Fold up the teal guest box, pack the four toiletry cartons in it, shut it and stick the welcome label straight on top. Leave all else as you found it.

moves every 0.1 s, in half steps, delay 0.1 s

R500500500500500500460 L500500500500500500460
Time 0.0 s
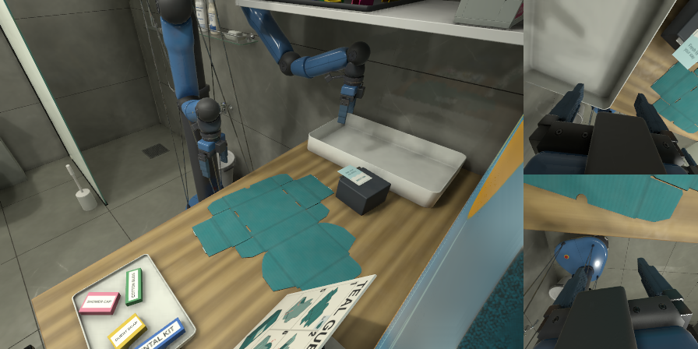C538 R458647453500600500448500414094e425613522 L583616493501600499449500414094e532581551

R511482509494502495460 L507512523497502498460
R531456522483502487460 L521532562492504491460
R549448535478502483500 L525542588490504487460
R558456543479504484460 L519540596490504487460
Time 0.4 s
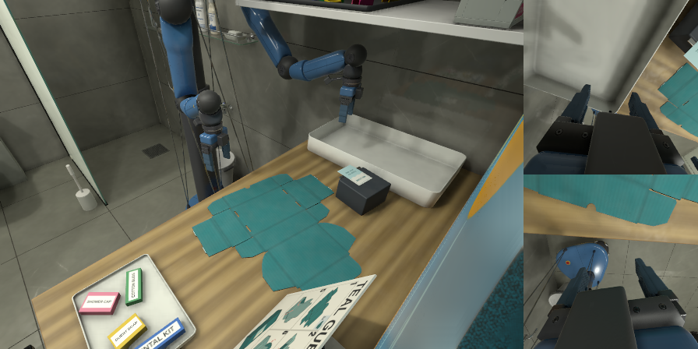C538 R463641456506599491447496415078e423612525 L586621502505600496447499415064e531587556

R566472546483504487460 L512534598493506487460
R573484546485504486460 L505530598494506485460
R577490547487504487460 L496524596494504485466
R580492550489502489472 L490518598495504484500
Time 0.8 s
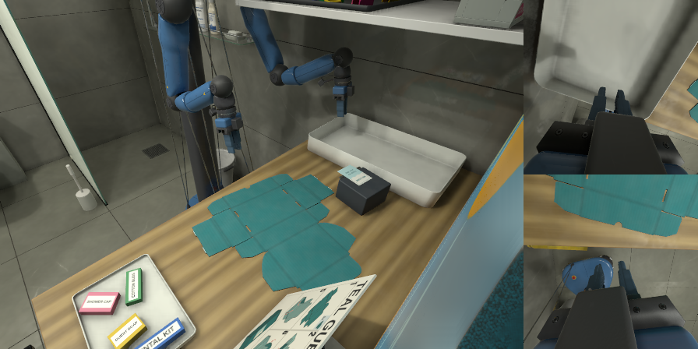C538 R480635468516596477443490418014e411611525 L588628527517598488443500418005e520604578

R580490550490502490500 L484510599495504484500
R579484551490502490500 L476504600498504483500
R579476551492502491500 L470498598499504482500
R579472551492502494500 L464492596499504482500
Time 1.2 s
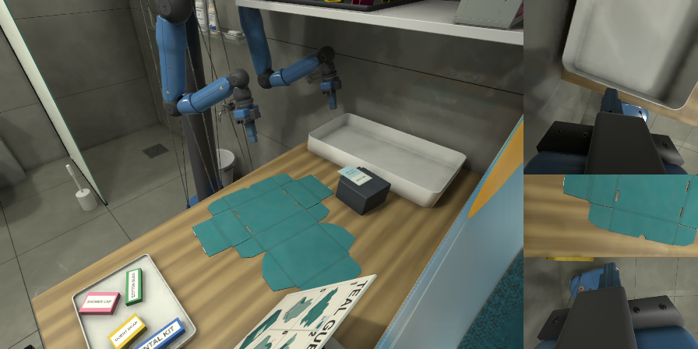C538 R496632478522593470442488420000e412612517 L583629546528595485441505419000e508610589

R578470550494500495500 L457484591501504483500
R576468549495500494500 L454476586503504482500
R554476534 L465480561503502487500
R522490514498500499500 L485492526
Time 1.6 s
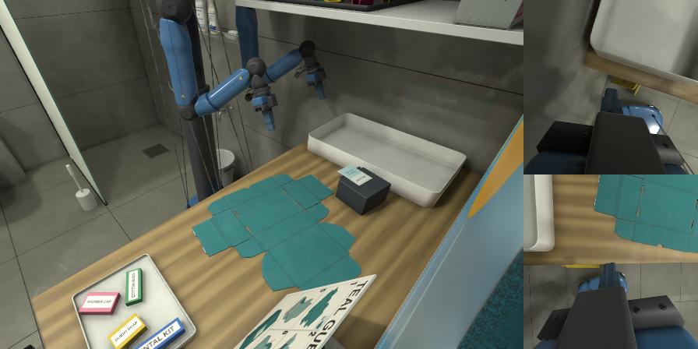C538 R513625489526590465440486421000e427614511 L574625566540590484440513421000e490614601

R503498502
hold
hold
hold
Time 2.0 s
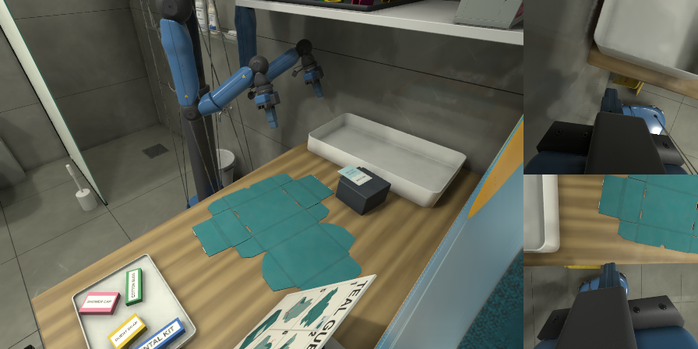C538 R514625490526590464440486421000e430614511 L573625568541590484440514421000e486614603

R500500500 L499500502
R500510500e500512500 L499510502e500512500
R500526500e500528500 L500526500e500528500
R498536499e500538500 L500536500e500538500
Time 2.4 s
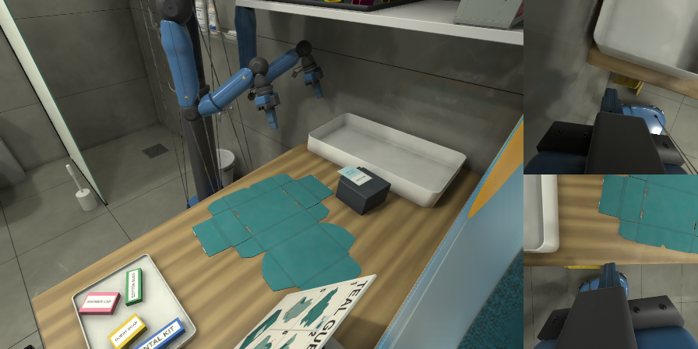C538 R514627490526590464440486421000e430615511 L573627568541590484440514421000e486615603

R500534500e500538500 L501534498e501538498
R500522500e500526500 L501522498e501526498
L500506500
hold
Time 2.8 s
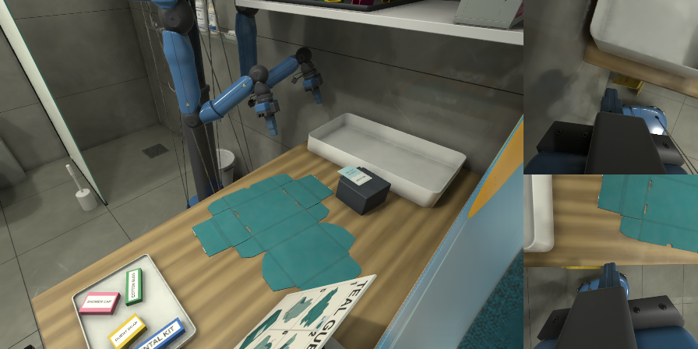C538 R514633490526590464440486421000e430622511 L573633568541590484440514421000e486622603

hold
hold
hold
B500498500
B500492499
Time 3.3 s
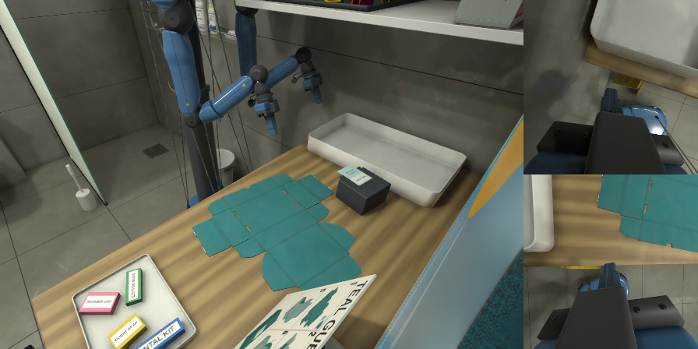C538 R514633490526590464440486421000e430622510 L573633568541590484440514421000e486622603

B499483498
B498474498
B498466497
B498459496
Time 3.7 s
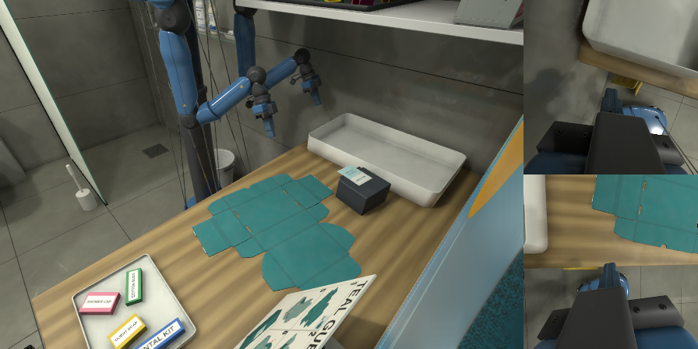C538 R510633485525590464440485421000e426622505 L570633562541590484439513422000e483622597

B497453496
B497449496
B497447496
B497446495
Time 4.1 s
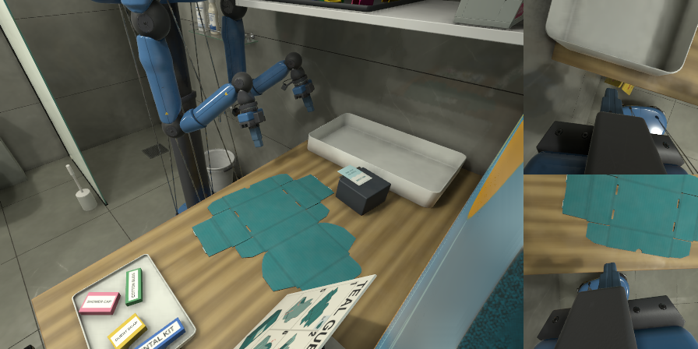C538 R497633466525590464439486422000e414622488 L558633543541590484438514422000e471622580

B497446495
B497448496
B497452496
B497457496
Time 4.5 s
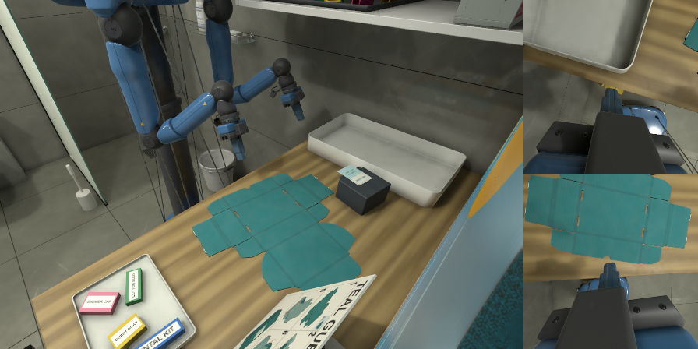C538 R481633445525590464438486423000e399622469 L543633521541590483437514423000e458622559

B498463496
B498470497
B499478498
B500488499
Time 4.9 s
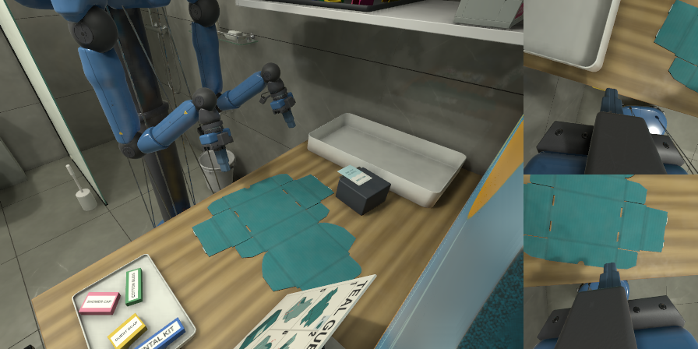C538 R470633430524590463437486424000e388622455 L533633506541590483437514424000e448622545

B501496498
B503502488
B507504471
B512505454
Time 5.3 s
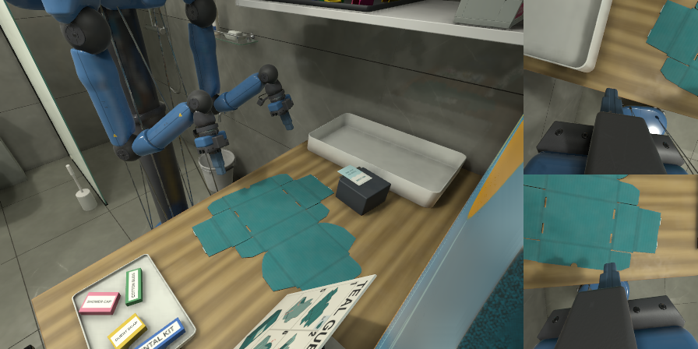C538 R468633427524590463436486425000e386622453 L531633501540590482435514425000e447622542

B515504443
B517504438
B516505440
B514505448
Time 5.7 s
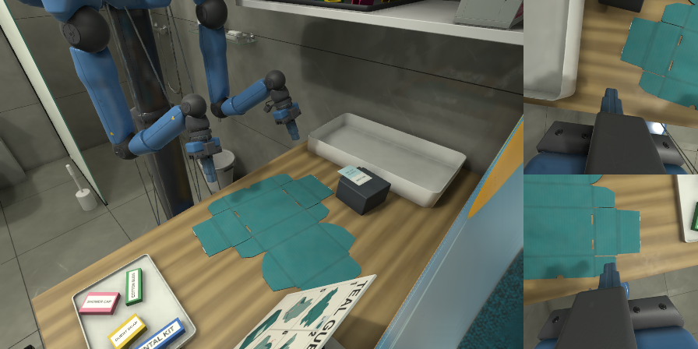C538 R459633413516590459423486438000e383622454 L535633474536590475422514439000e461622528

B510504461
B505502478
hold
hold
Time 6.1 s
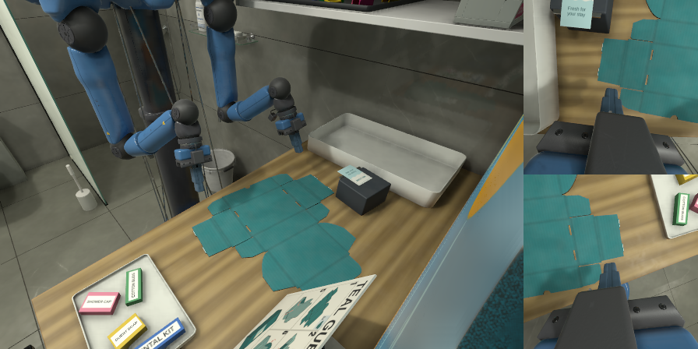C538 R453633407512590458417486446000e381622455 L535633460533590471417514447000e466622523

hold
hold
hold
hold
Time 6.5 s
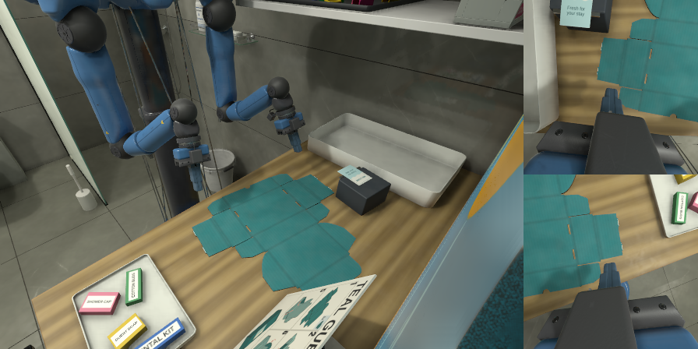C538 R452633407512590458417486446000e381622455 L534633460533590471417514447000e465622523

hold
hold
hold
E507500
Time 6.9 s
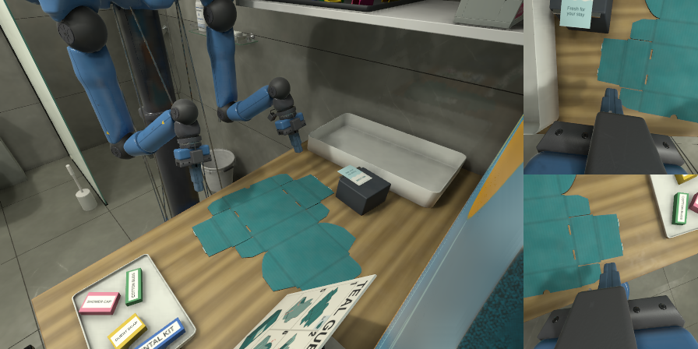C538 R453633407512590458417486446000e381622455 L535633460533590471417514447000e465622523

E529499
E558499
E578498
E578498
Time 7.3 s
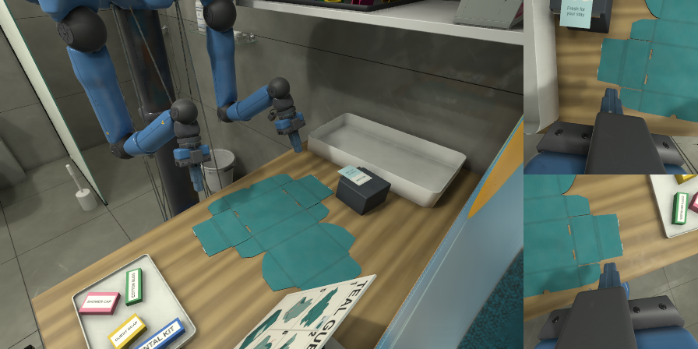C538 R453633407512590458417486446000e381622455 L535633460533590471417514447000e465622523

E556499
hold
hold
hold
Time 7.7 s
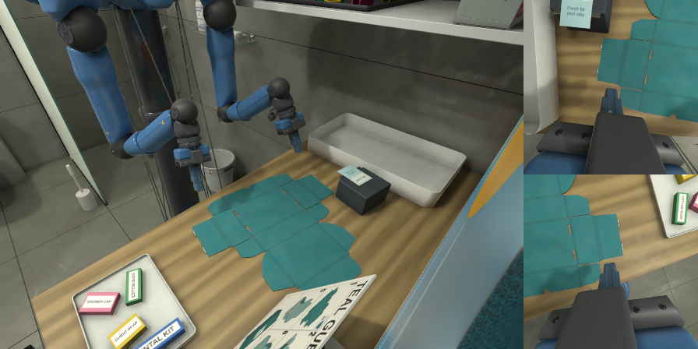C538 R453633407512590458417486446000e381622455 L535633460533590471417514447000e465622523

hold
hold
hold
R502538501507502504500 L500538500507500504500
R503576503512502508500 L498576499512498508500
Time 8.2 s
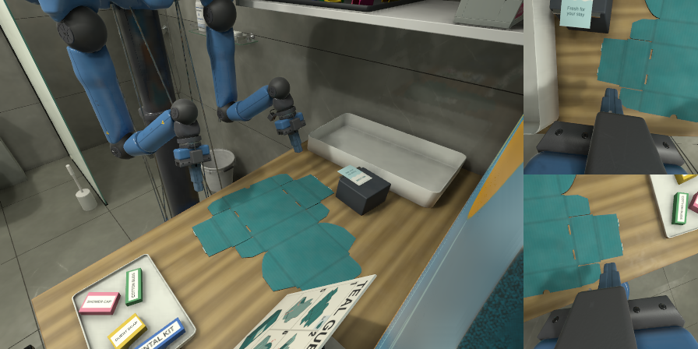C538 R453634407512590458417486446000e381622455 L535634460533590472417514447000e465622523

R503586503513502509500 L497588497515498510500
R503584505515504507500 L498584499515498510500
R502574504512504508500 L500572500510498506500
R502558504509502505500 L497558500507498504500
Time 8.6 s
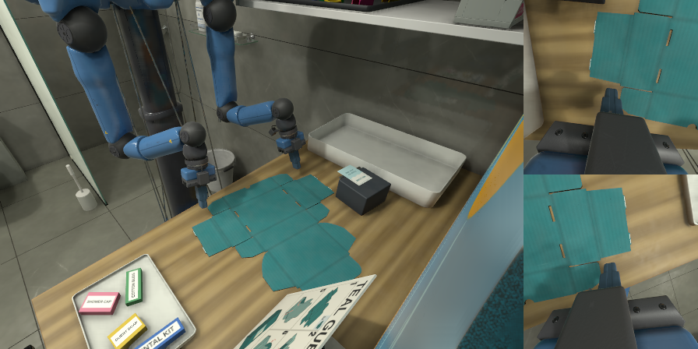C538 R453653408504595468416486447000e380622456 L535653460527595483416514447000e465622523

R500540503506500502500 L497542500505500504500
R499528502 L499526502502500501500
R500514500 L499512502
hold
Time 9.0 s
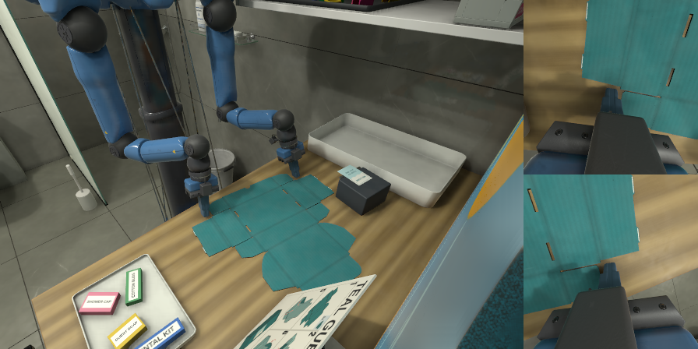C538 R453661408502596471416486447000e380622456 L535661460525596485417514447000e465622523

hold
R500504500 L500506500
R500508500 L500510500
hold
hold
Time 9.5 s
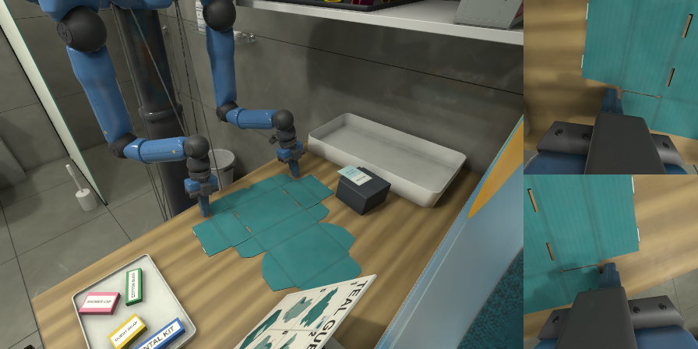C538 R453661408503596471416486447000e380622456 L535661460526595485417514447000e465622523

R507504504503500497500 L494506495499500504500
R513502506504500495500 L487504491496500507500
R516502506505500494500 L482504487496500507500
R513502506 L482502487496500507500
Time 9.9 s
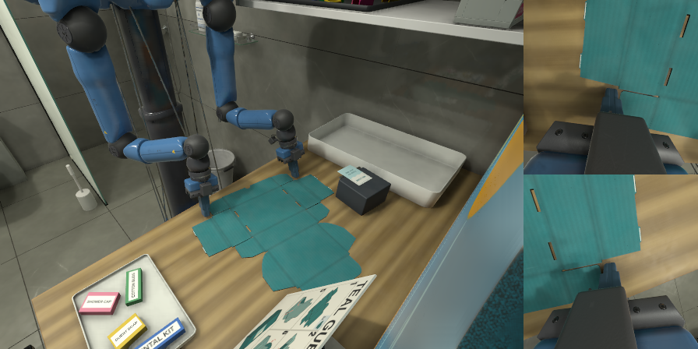C538 R454661409504596472416488447000e380622456 L533661459524596484416512446000e465622523

R510504503501500496500 L487496491492500512500
L494488495489500517500
L492470494
L491464492
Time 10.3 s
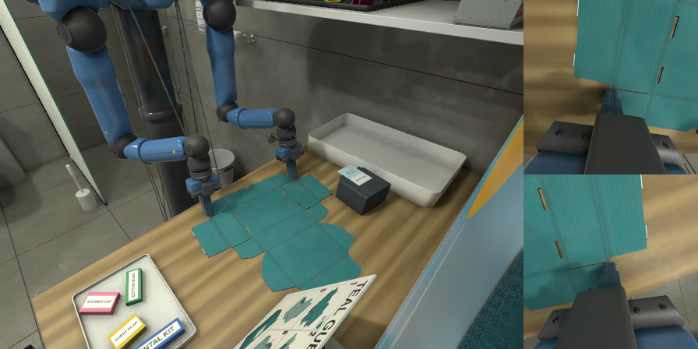C538 R455662410506596473416491447000e380622456 L531660458516597479416503446000e465622523

L503500500
L515540507499500504500
L509536505498500506500
L497506497495500509500
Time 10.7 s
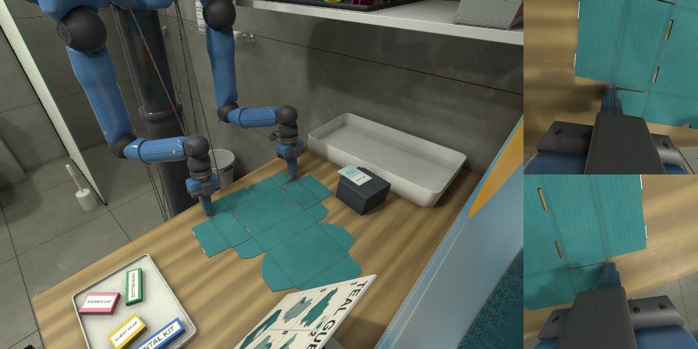C538 R455662410506596474416491447000e380622456 L532660458514597478416500446000e466622522

L489480491487500518500
L482460487482500527500
L467454477482502527500
L449460467486502522500
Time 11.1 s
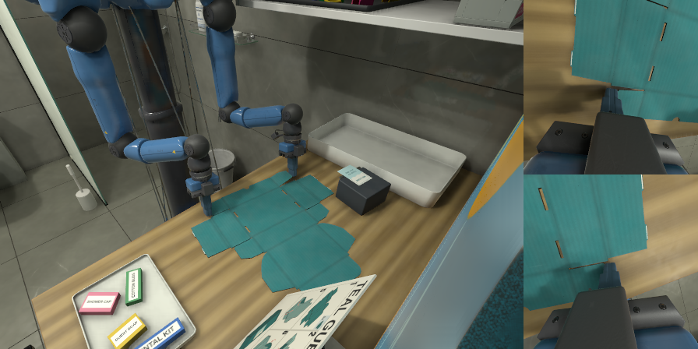C538 R455662410506596473416490447000e380622456 L530657457502595470417485446000e468622521

L434476460
L437488457501500498500
L443504462509500487500
L449522467514500478500
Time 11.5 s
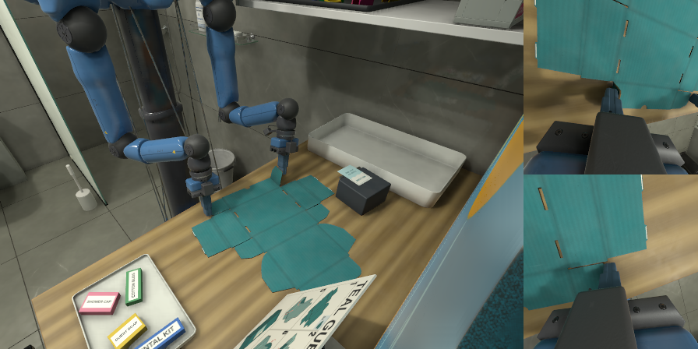C538 R456662410506596474416491447000e380622456 L518651449494594466418476448000e467622521

L461536475516500475500
L473542482515500476500
L488534490509500487500
L498520496
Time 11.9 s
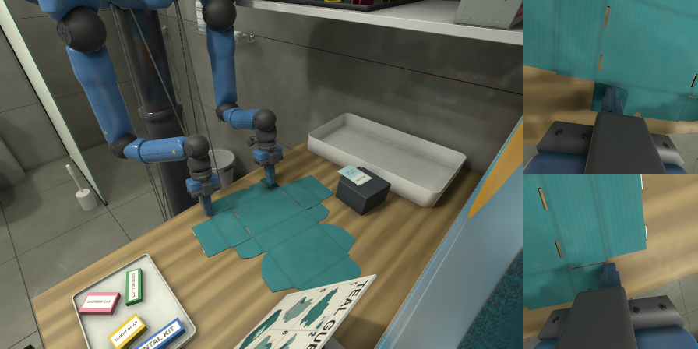C538 R456662410506596474416491447000e380622456 L508657443512597477416498446000e465622524

R509502502 L501510498500500500500
R512500505
R512494505505500491500
R510486503511500483500
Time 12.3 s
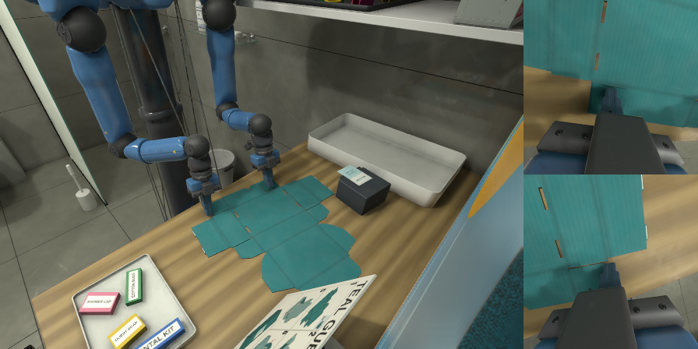C538 R456662410506596473416491447000e380622456 L508659443515597478416501446000e465622524

R513468506509498487500
R515462507
R501498498
R489538491
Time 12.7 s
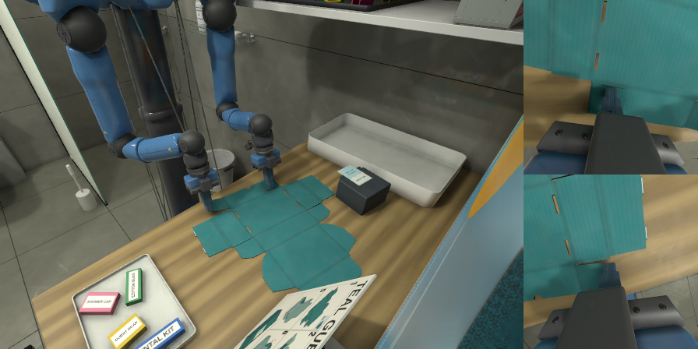C538 R457656411513597478416499446000e380622456 L508659443515597479416501446000e465622524

R494534495502500494500
R506506502505500491500
R513478506511500483500
R519460511516500475500
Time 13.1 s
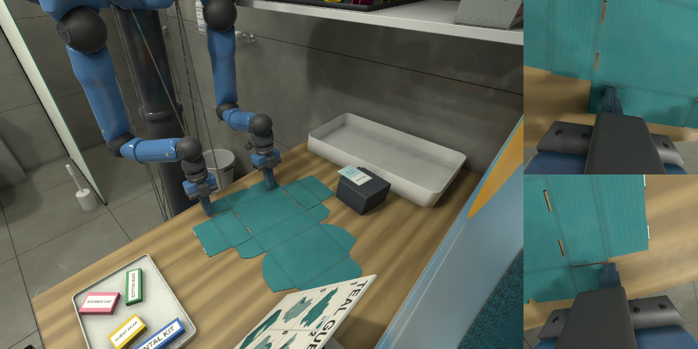C538 R456661410516597480416503446000e377622457 L508659443515597478416501446000e465622524

R536454523516500472500
R554458533515500476500
R566474540
R567490539499500502500
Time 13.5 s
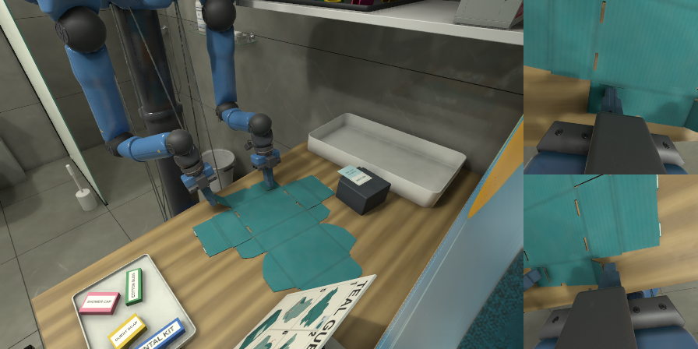C538 R462652414534594491418525448000e377622457 L508659443515596478416501446000e465622524

R561504536490500515500
R554520533486500522500
R542534525484500525500
R530540518485500524500
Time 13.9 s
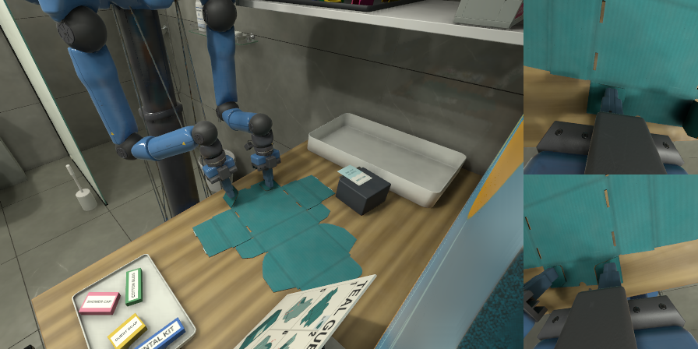C538 R476653423525596485416514447000e388622453 L508659443514597478416500446000e465622524

R516532509493500515500
R506520502 L502504501
R500510500 L506486505
R498506499 L515464510
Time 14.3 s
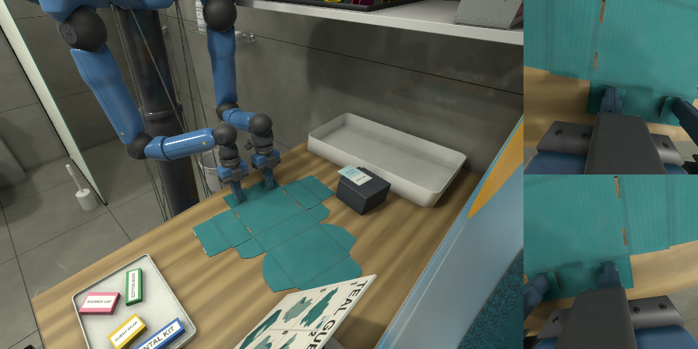C538 R480659425513597478415500447000e396621452 L508659443514597478416500446000e465622524

L534452519
L549454529
L555470534
L556488527
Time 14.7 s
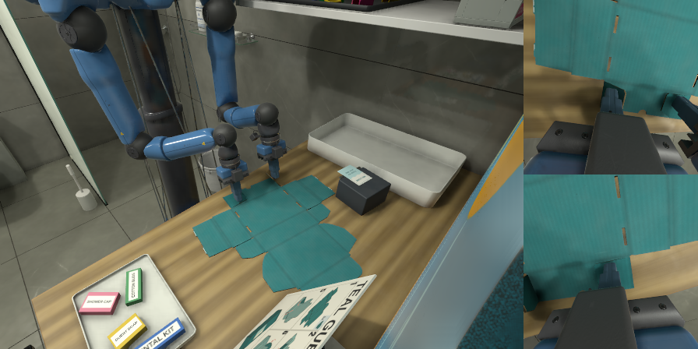C538 R480660425514597478415500447000e395621452 L515650447514597478416500446000e466622522

L562504492503500497500
L569514453504500495500
L572518438505500494500
R498502499 L573516436504500493500
